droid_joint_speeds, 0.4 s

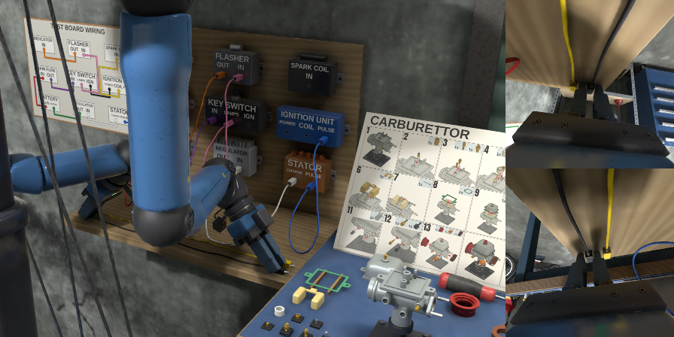R joints -15 -7 95 -38 -99 103, 378 -280 19, -1 -64 -77, 100 -2 0, 17. L joints -22 -5 94 -38 -102 108, 379 238 18, 1 64 -77, -100 1 -1, 17. Torso joints 737. Base. Camera -676 -776 677, 83 44 -36, 47 -88 2

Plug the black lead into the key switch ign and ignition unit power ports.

[0.00, 0.00, 0.00, 0.00, 0.00, 0.00, 1.00, 0.00, 0.00, 0.00, 0.00, 0.00, 0.00, 1.00, 0.000, 0.000, 0.000, 0.000]
